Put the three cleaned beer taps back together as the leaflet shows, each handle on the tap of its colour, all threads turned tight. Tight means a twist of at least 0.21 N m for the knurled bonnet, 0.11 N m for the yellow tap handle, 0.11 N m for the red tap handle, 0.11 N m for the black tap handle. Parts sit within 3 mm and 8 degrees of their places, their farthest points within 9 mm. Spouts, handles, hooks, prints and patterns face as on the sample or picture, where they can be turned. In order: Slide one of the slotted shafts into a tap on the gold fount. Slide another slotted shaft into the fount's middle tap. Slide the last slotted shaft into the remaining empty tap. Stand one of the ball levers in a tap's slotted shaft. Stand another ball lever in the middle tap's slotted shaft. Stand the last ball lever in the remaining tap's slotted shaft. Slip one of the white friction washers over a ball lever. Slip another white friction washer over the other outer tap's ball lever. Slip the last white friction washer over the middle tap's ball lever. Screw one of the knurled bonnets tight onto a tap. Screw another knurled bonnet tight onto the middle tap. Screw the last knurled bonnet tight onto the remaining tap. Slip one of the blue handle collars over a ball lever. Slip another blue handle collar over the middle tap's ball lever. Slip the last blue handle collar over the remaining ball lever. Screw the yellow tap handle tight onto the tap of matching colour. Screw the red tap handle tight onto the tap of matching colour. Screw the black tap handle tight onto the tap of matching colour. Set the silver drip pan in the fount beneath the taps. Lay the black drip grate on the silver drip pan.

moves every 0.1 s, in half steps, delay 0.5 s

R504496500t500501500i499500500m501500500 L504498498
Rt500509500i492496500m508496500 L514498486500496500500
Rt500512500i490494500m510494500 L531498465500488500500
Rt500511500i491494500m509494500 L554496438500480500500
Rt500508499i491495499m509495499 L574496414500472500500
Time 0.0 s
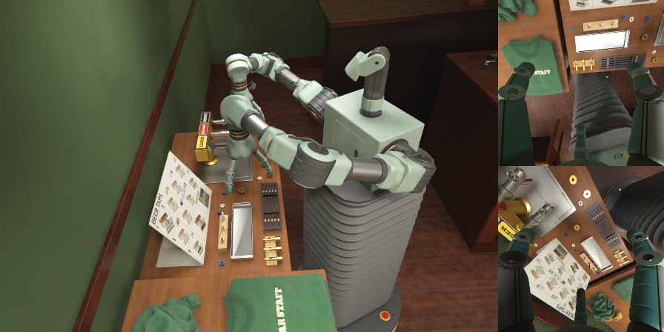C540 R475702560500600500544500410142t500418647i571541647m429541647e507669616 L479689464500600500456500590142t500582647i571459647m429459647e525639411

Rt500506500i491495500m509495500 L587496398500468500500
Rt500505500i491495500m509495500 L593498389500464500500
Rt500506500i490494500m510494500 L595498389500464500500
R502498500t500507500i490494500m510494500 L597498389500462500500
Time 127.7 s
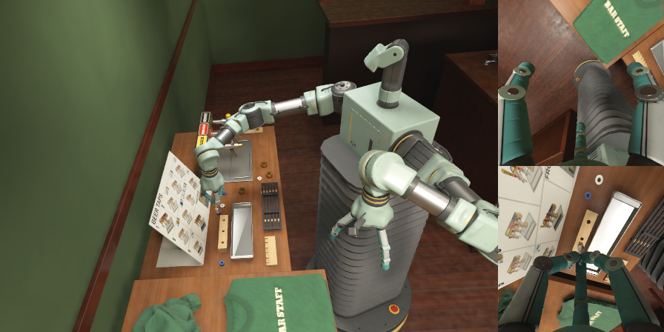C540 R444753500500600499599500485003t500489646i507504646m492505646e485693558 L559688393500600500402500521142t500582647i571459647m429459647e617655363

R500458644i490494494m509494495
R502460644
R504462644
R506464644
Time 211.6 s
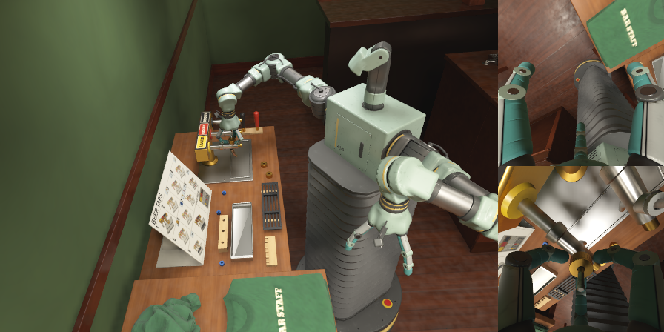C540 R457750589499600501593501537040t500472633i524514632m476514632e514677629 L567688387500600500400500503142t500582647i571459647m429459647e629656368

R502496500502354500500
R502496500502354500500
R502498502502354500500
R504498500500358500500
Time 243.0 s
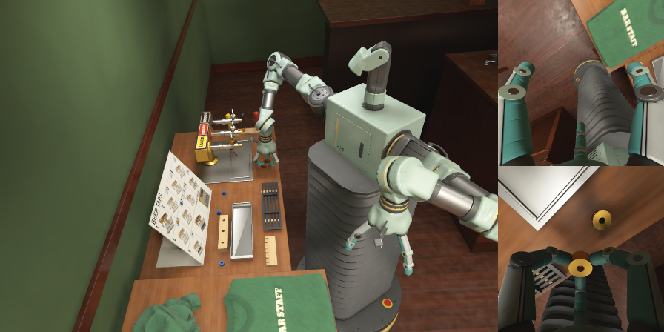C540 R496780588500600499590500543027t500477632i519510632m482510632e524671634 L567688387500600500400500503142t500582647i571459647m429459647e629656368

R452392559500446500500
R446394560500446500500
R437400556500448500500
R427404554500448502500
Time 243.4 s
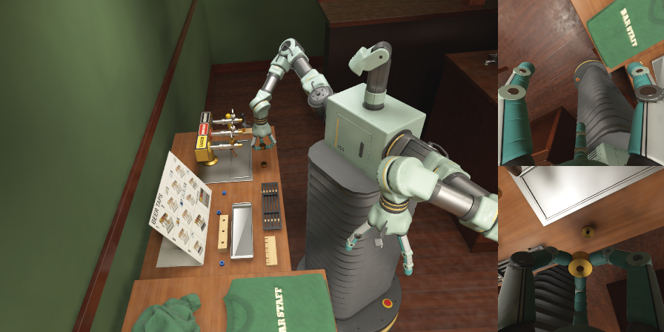C540 R492764597500600500577500564027t500477632i519510632m482510632e534663635 L567688387500600500400500503142t500582647i571459647m429459647e629656368

R417414548500448502500e466490489
R409424542500448502500
R407444531500452500500
R413464520500458500500
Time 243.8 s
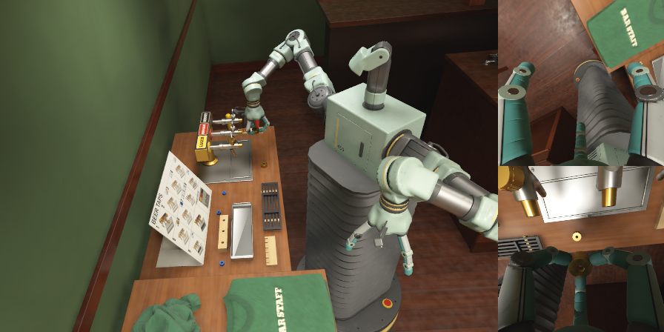C540 R484747607500600500555500583027t500477632i519510632m482510632e539654634 L567688387500600500400500503142t500582647i571459647m429459647e629656368

R430488510500468500500
R452502503500478500500
R476506501500488502500
R490504500500494502500
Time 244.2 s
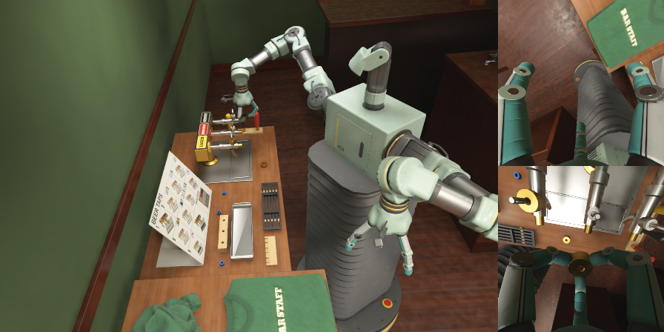C540 R471733615500600500529500596027t500477632i519510632m482510632e536650633 L567688387500600500400500503142t500582647i571459647m429459647e629656368

hold
R502498500
hold
hold
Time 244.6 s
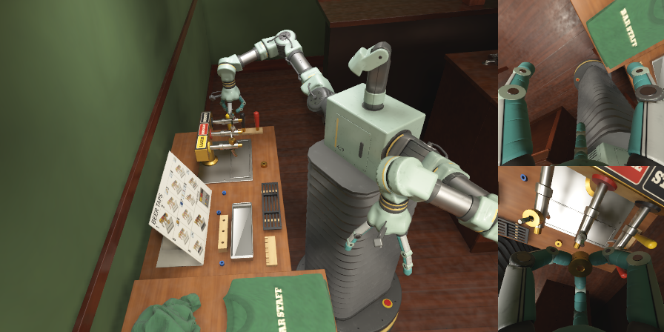C540 R458729617501600499510501600027t500477632i519510632m482510632e526653630 L567688387500600500400500503142t500582647i571459647m429459647e629656368

hold
R504512498
R504528498t500507496i492493495
R504536498
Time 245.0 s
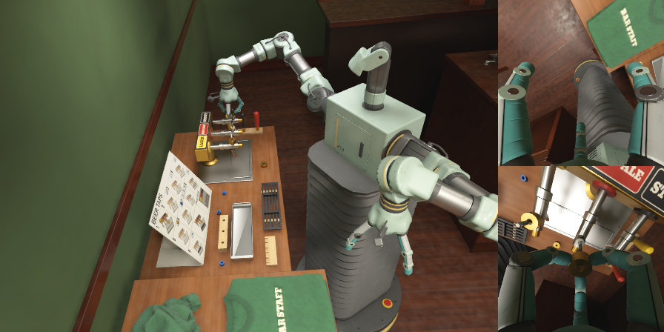C540 R457730617500600499507501600027t500477632i519510632m482510632e524654630 L567688387500600500400500503142t500582647i571459647m429459647e629656368

R502534498
R502528498
R502526498
R502532500
R502538500502500500500m508494495
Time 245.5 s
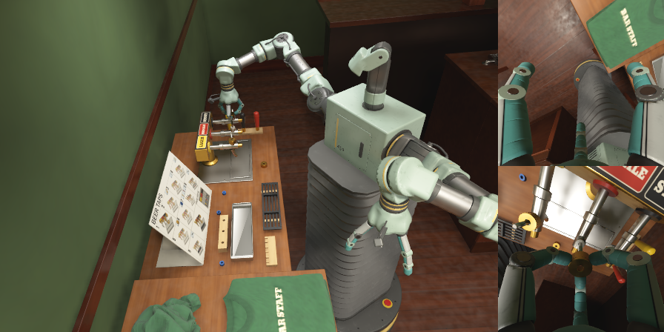C540 R457733617500600499507501600027t500477632i519510632m482510632e524655630 L567688387500600500400500503142t500582647i571459647m429459647e629656368

R502542500
R502540502
R502534500
R504524500
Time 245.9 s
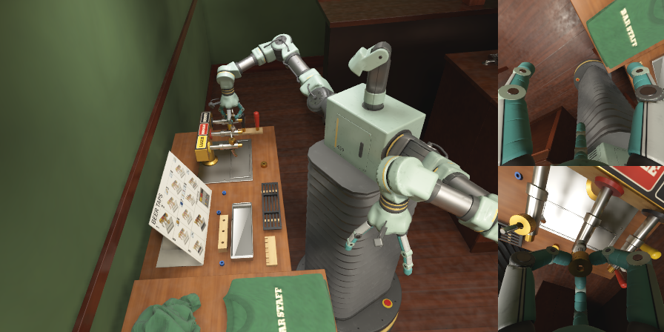C540 R457738617500600499507501600027t500477632i519510632m482510632e523657630 L567688387500600500400500503142t500582647i571459647m429459647e629656368

R504518500
R504512500
R504508500
R502502500
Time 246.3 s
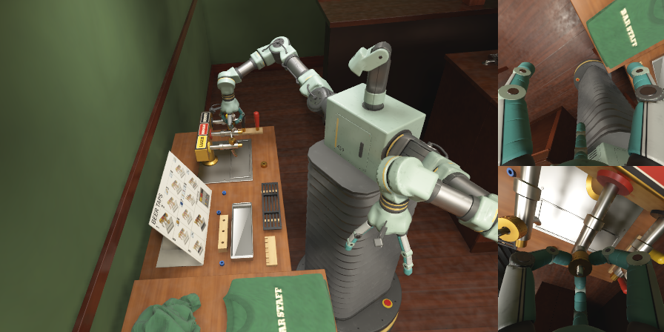C540 R457745617500600500507500600027t500477632i519510632m482509632e521659630 L567688387500600500400500503142t500582647i571459647m429459647e629656368

hold
hold
R502498500500532500500t500509495i489492492m510493493
R504498500500566500500m511492493e500508502
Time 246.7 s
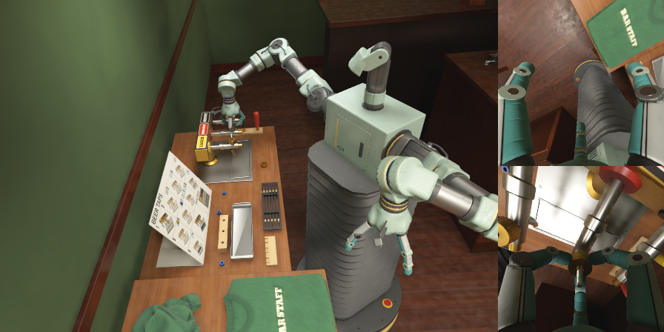C540 R457749617500600500507500600027t500477632i519510632m482509632e520661630 L567688387500600500400500503142t500582647i571459647m429459647e629656368

R504498500500602500500i488492492
R504498500502624500500
R504498500502636500500
R504498500502642500500e504512504
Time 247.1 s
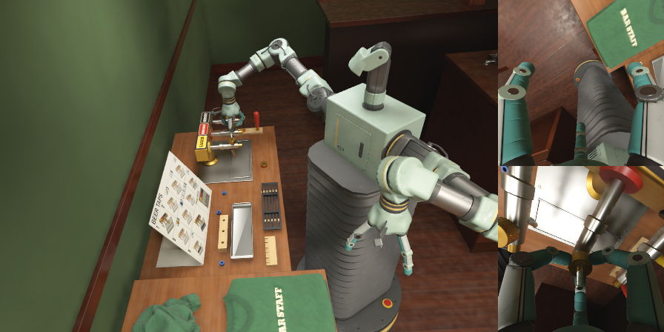C540 R457749617500600500507500600027t500477631i519510632m482509632e520661630 L567688387500600500400500503142t500582647i571459647m429459647e629656368

R504498500500644502500
R504498500500644502500
R504498500500644500500
R504498500500644500500
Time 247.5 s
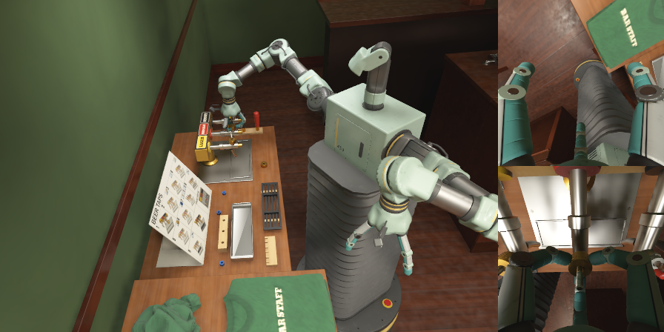C540 R457749617500600500559500581027t500477631i519510632m482509632e520662631 L567688387500600500400500503142t500582647i571459647m429459647e629656368

R504498500500646500500
R504498500500646500500
R504498500500646500500e500512502
R504498500500644500500t500510495i490491493
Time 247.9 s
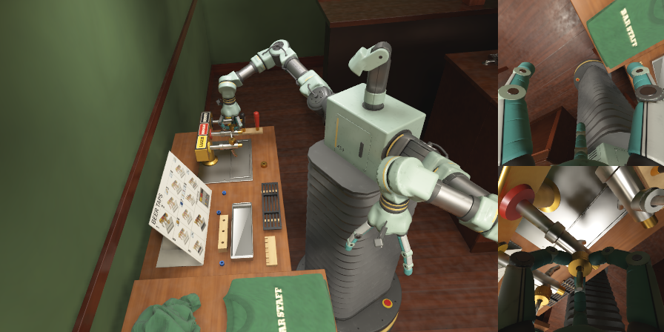C540 R457749617500600500600500505027t500477632i518510632m481508632e521663631 L567688387500600500400500503142t500582647i571459647m429459647e629656368

R504498500500644500500
R504498500500644500500
R504498500500646500500
R506498500500646500500e500512502
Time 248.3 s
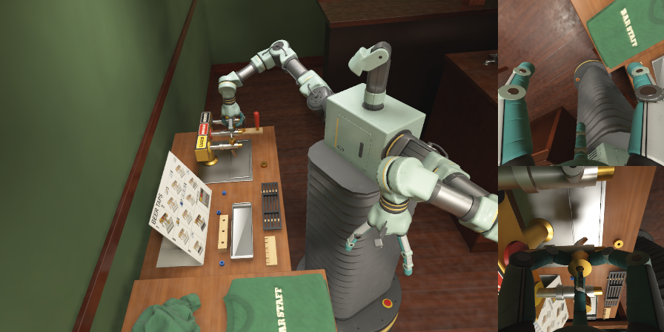C540 R457749617500600500579500438027t500477631i518510632m481508632e521663631 L567688387500600500400500503142t500582647i571459647m429459647e629656368

R506498500500646500500
R506498500500642500500
R506498500500628500500
R506498500500608500500
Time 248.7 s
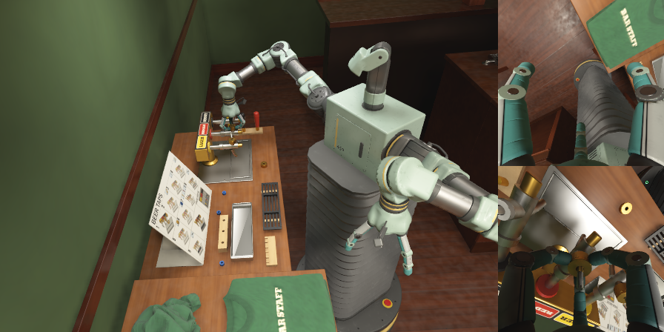C540 R457749616500600500511500401027t500477632i518510632m481508632e521665632 L567688387500600500400500503142t500582647i571459647m429459647e629656368

R506498500498572500500
hold
hold
R508498498500504500500
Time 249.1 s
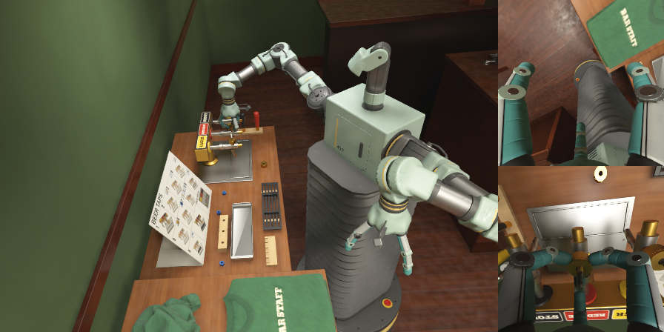C540 R456750617500600501436500423027t500477632i518510632m481509632e521666632 L567688387500600500400500503142t500582647i571459647m429459647e629656368

hold
hold
hold
R504496500500500500500i490490492m512493492
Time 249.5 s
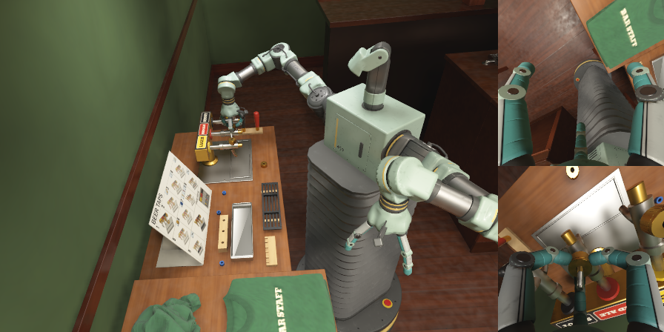C540 R456750617500600500411500454027t500477632i518510632m481509632e521667632 L567688387500600500400500503142t500582647i571459647m429459647e629656368

hold
hold
hold
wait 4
Rt500507496i493493495m509495495
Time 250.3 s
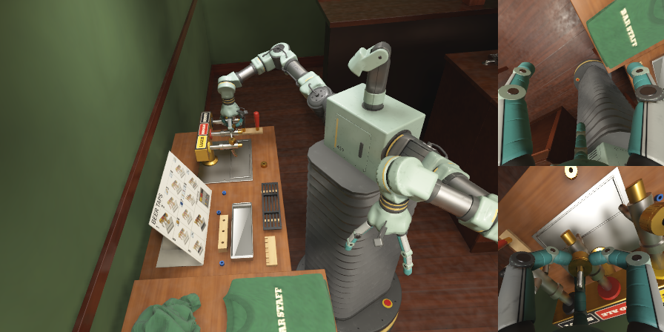C540 R456750617500600500411500455027t500477632i519510632m481509632e521667632 L567688387500600500400500503142t500582647i571459647m429459647e629656368

Rt500502499i498498499m503498499
Rt500499500i501500500m499500500
Rt500497500i502501500m498501500
Rt500496500i503501500m497501500
R502498500500500500500t500496500i503502499m497502499
Rt500498500i503501500
Ri502501500m497502500
Ri502501500
Rt500500501i501502501m499502501
R504496498500492500500
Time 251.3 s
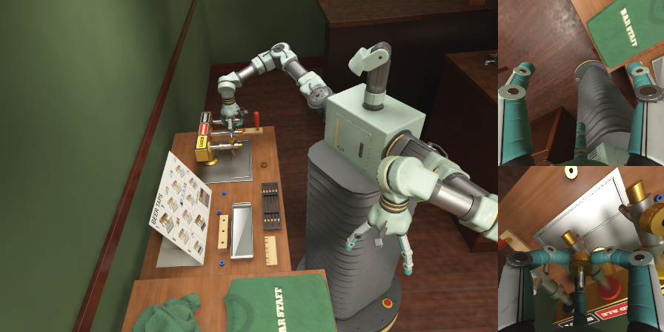C540 R456749617500600500411500455033t500474632i521511632m479510632e521667632 L567688387500600500400500503142t500582647i571459647m429459647e629656368

R506498498500464500500
R506498498500430500500
R506498500500396500500
R504496500500376500500
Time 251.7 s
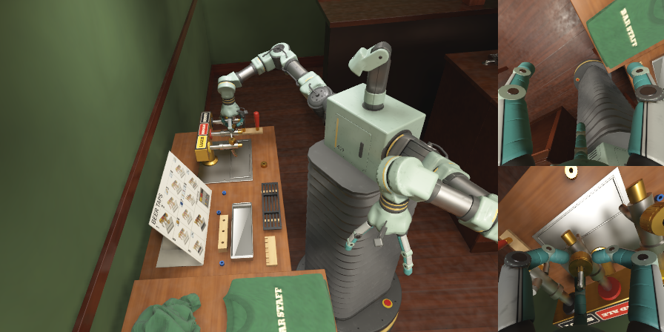C540 R456750617500600500411500455038t500472632i524513632m476512632e521667632 L567688387500600500400500503142t500582647i571459647m429459647e629656368

R504496500500364500500
R502496500500358500500e496498498
R502496500500356500500
R502496500500356500500
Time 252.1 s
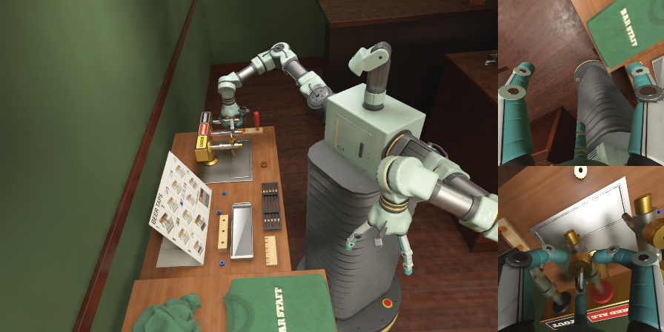C540 R457750617500600500423500436039t500472633i524514633m476514633e521666632 L567688387500600500400500503142t500582647i571459647m429459647e629656368

R504498500500356500500
R504498500500356500500
R504496500500356500500e496498498
R502496500500356500500
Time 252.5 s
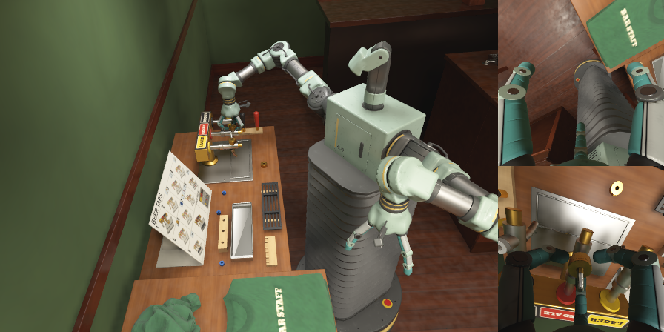C540 R457750617500600500487500401039t500472633i524514633m476514633e521665631 L567688387500600500400500503142t500582647i571459647m429459647e629656368

R502496500500356500500
R502496500500356500500
R502496500500358500500
R504496500500358500500e494500498
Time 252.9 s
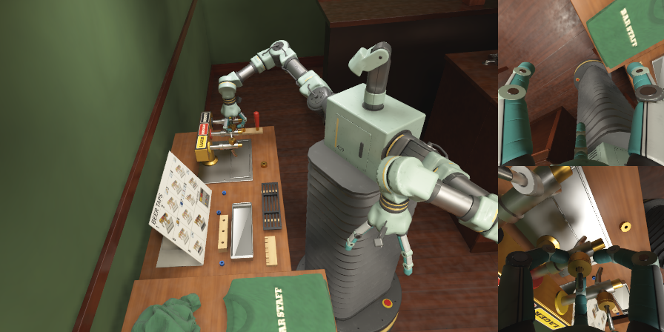C540 R457750617500600500563500422039t500472633i524514633m476514633e521663631 L567688387500600500400500503142t500582647i571459647m429459647e629656368

R502498500500356500500
R504498500502356500500
R502498500502356500500
R502496500500356500500
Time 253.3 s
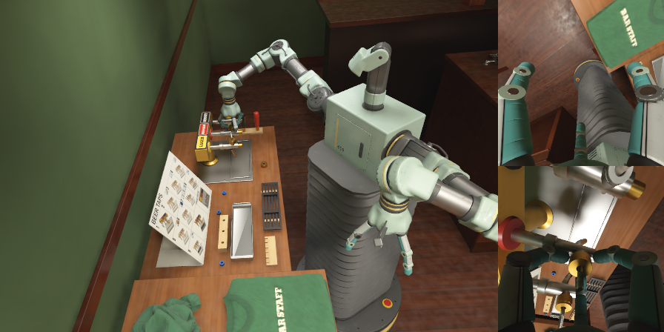C540 R457749617500600500600500491039t500472633i524514633m476514633e520663631 L567688387500600500400500503142t500582647i571459647m429459647e629656368

R502496500500356500500e496498498
R504496502500356500500
R504496500500356500500
R504496500500358498500
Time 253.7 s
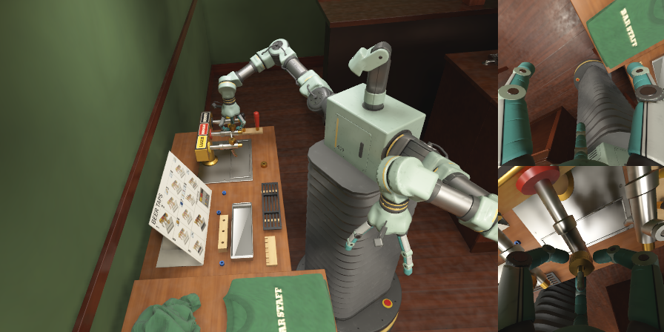C540 R457750617500600500576500565039t500472633i524514633m476514633e520662631 L567688387500600500400500503142t500582647i571459647m429459647e629656368

R502496500500364498500e496500498
R502498502500374500500
R502498500500390500500
R502498500500412500500
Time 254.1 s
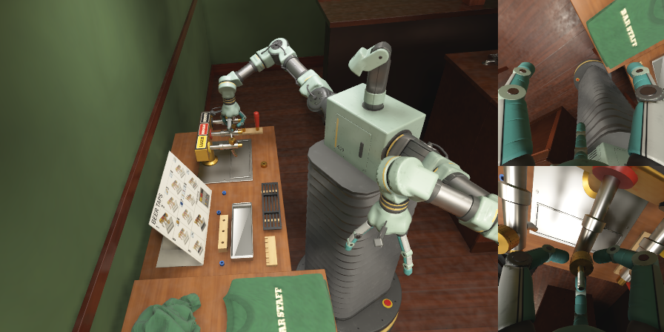C540 R457749617500600500506500600039t500472633i524514633m476514633e520661630 L567688387500600500400500503142t500582647i571459647m429459647e629656368

R504496500500444500500
hold
hold
Rt500506500i495497500m505498500
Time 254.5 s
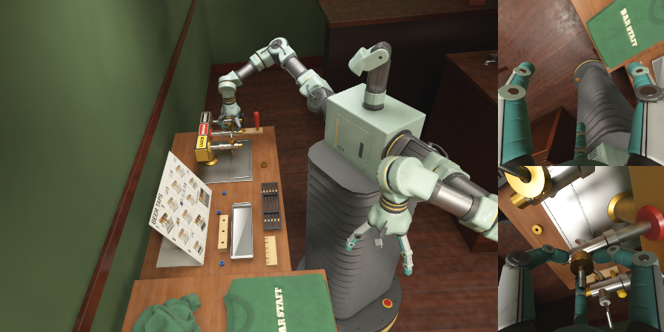C540 R457749617500600500436500577039t500472633i524514633m476514633e519660630 L567688387500600500400500503142t500582647i571459647m429459647e629656368

R502498500
Rm505498500
Rt500503500i500500499m504497500
Rm504497500
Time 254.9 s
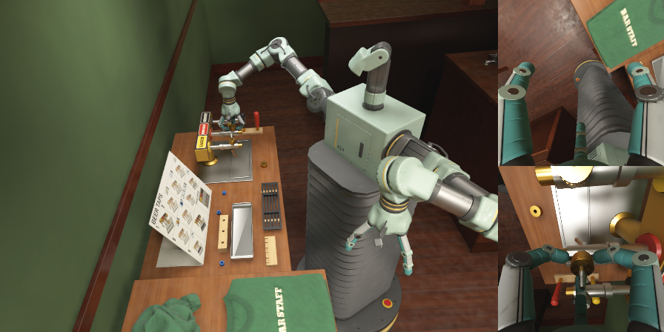C540 R457749617500600500415500553039t500472633i524514633m476514633e519659630 L567688387500600500400500503142t500582647i571459647m429459647e629656368

Rt500500499i495497498m503498498
Rt500503497i490494495m507496495
Rt500505496i487493494m510494493
R504496500500506500500t500506496i488494493
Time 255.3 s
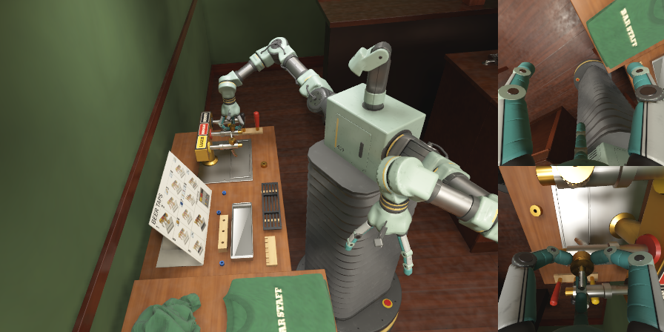C540 R457749617500600500415500553030t500478633i521512633m481512633e519659630 L567688387500600500400500503142t500582647i571459647m429459647e629656368

R504496500500534500500t500505497i490495494m509495494
R504496500500568500500
R504496500500602500500t500506496i489494493m510495493e500508502
R504496500500624502500t500507496i487493493m512494493
R504496500500636502500t500508495i486492491m513493491
R504496500500642502500
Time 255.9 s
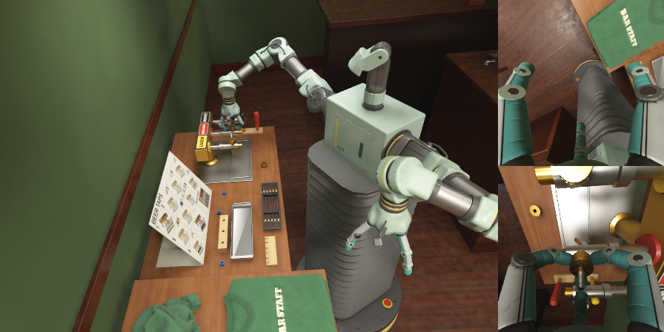C540 R457750617500600500416500554027t500479632i519511632m482510632e519660630 L567688387500600500400500503142t500582647i571459647m429459647e629656368

R504496500500644500500m512493492e500510502
R504496500500644500500
R504496500500644500500
R504496500500644500500
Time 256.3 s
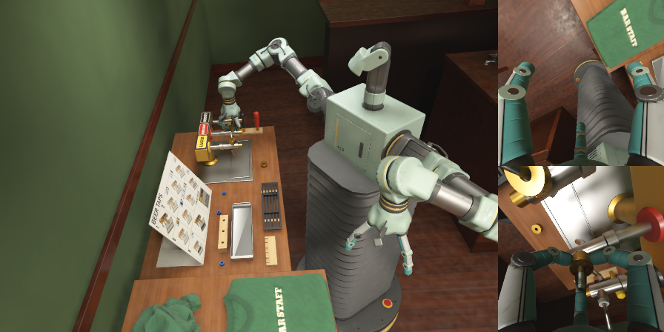C540 R457750617500600500449500586027t500479632i520510632m482510632e519660630 L567688387500600500400500503142t500582647i571459647m429459647e629656368

R504496500500644500500
R504496500500644500500e500510502
R504496500500646500500
R504496500500646500500
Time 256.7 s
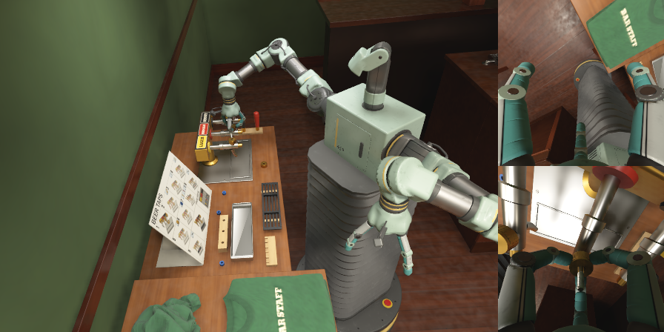C540 R457750617500600500535500594027t500478632i520510632m482510632e520661630 L567688387500600500400500503142t500582647i571459647m429459647e629656368

R504496502500644500500
R504496502500644500500e500510502
R504496502500644500500
R504496502500644500500
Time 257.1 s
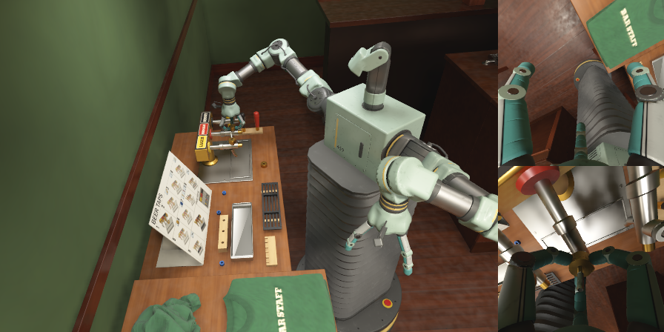C540 R457750617500600500587500549027t500478632i519510632m482509632e520662631 L567688387500600500400500503142t500582647i571459647m429459647e629656368

R504496502500644500500
R504496502500644500500i488493492m514495492
R506496502500646500500e500510502
R506496502500646500500
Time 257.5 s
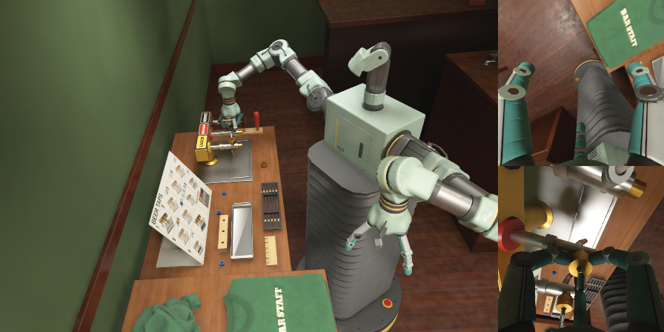C540 R457750617500600500596500471027t500478632i519510632m481509632e520663631 L567688387500600500400500503142t500582647i571459647m429459647e629656368

R506496502500646500500
R506496502500644500500
R506496502500638500500e500510502
R506496500500628500500
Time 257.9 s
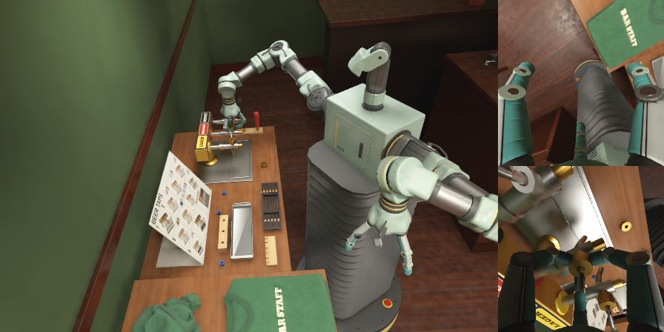C540 R457750617500600500546500411026t500478631i519510632m481509632e521664631 L567688387500600500400500503142t500582647i571459647m429459647e629656368

R506496500500610500500
R506496500500590500500
R506496500500558500500
hold
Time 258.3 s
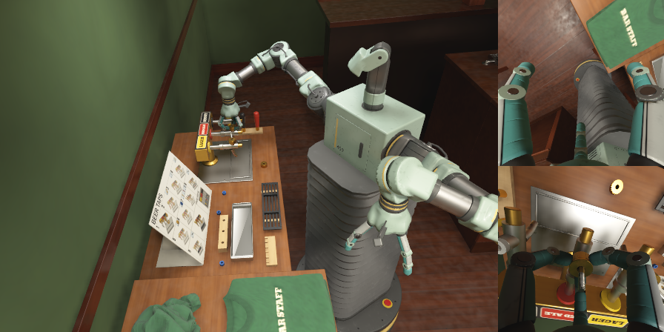C540 R456750617500600500467500406027t500478631i519510632m481509632e521665632 L567688387500600500400500503142t500582647i571459647m429459647e629656368

hold
hold
hold
R504496500
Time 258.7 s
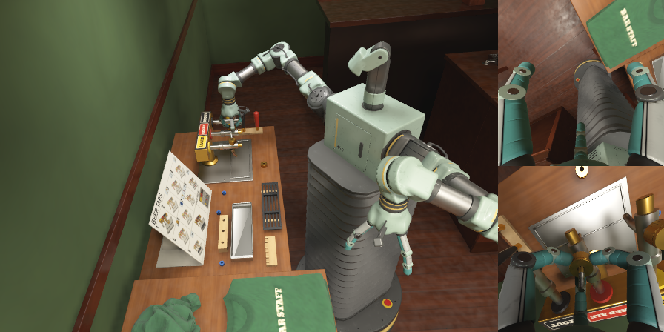C540 R456750617500600500414500449027t500479631i519511632m482510632e521666632 L567688387500600500400500503142t500582647i571459647m429459647e629656368

hold
hold
hold
Ri487491492m514494491
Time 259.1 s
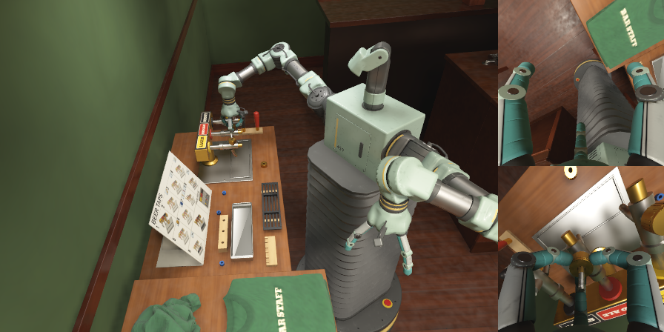C540 R456750617500600500410500456027t500479631i519511632m482510632e521666632 L567688387500600500400500503142t500582647i571459647m429459647e629656368

R504496500500500500500
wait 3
Rt500505497i491494495m509496494
Rt500501499i498498499m502499499
Rt500499500i501500500m499500500
Rt500497500i502501500m498501500
Rt500496500i503502500m497502500
Rt500495500i503502500m496503500
Ri503502500m496503500
Rt500498501
Ri501501500m499501500
hold
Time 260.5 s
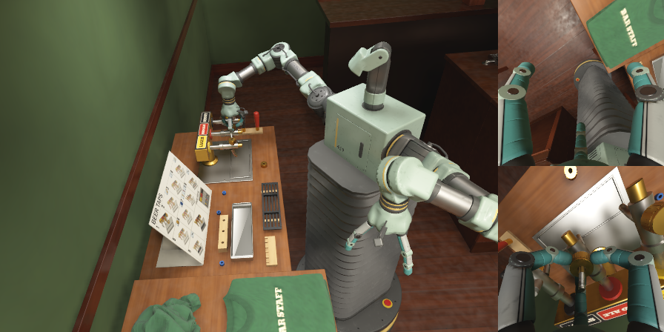C540 R457750617500600500410500456031t500476632i521511633m480511632e521666632 L567688387500600500400500503142t500582647i571459647m429459647e629656368

R502498498500490500500
R504496498500462500500
R504496498500428500500
R506496500500394500500
R504496500500374500500
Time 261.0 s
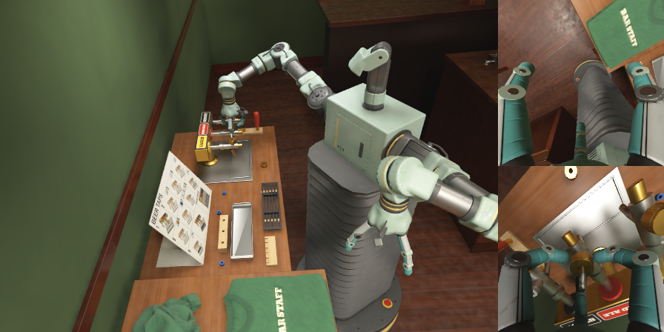C540 R457750617500600500410500456040t500472632i524514633m476514632e521666632 L567688387500600500400500503142t500582647i571459647m429459647e629656368

R504498500500362502500
R502496500500358502500e496498498
R504498500500358500500
R502496500502356500500
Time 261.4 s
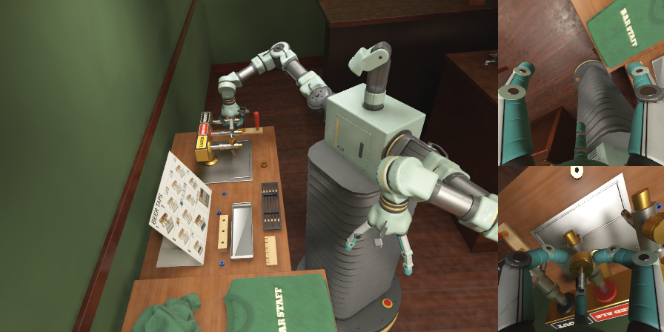C540 R457750617500600500419500442040t500472633i524514633m476514632e521666632 L567688387500600500400500503142t500582647i571459647m429459647e629656368

R502498500502356500500
R502496500500356502500
R502498500500356500500e500500500
R504496500500356500500
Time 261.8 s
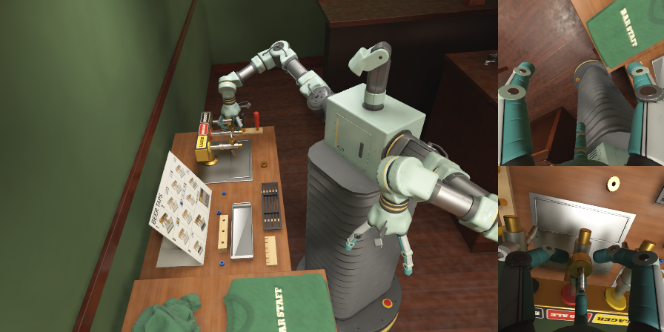C540 R457750617500600500478500402040t500472633i524514633m476514632e521664631 L567688387500600500400500503142t500582647i571459647m429459647e629656368

R504498500500356500500
R502498500500356500500
R502496500500356500500
R502496500500356500500
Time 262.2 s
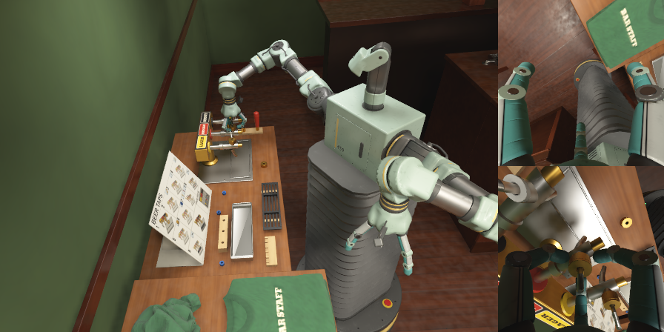C540 R457750617500600500555500416040t500472633i524514633m476514632e521663631 L567688387500600500400500503142t500582647i571459647m429459647e629656368

R502496500500356500500e498496498
R502498500500356500500
R502498500500356500500
R502498500500356500500
